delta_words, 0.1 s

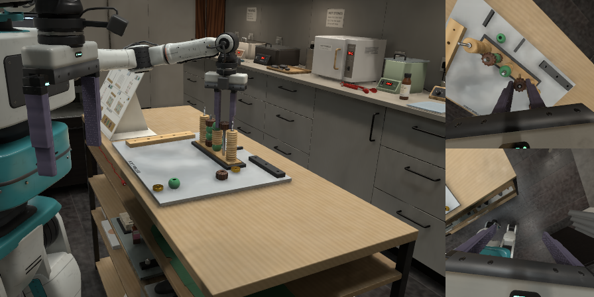R -231 219 607, 0 100 0, -18 0 -98, 128. L 16 355 1285, 0 100 0, 97 0 -26, 34. Base. Camera 493, 1 32 95, 100 -3 0

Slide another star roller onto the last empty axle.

R right 0 L down 29 tipaway 0 close 34 B500500500
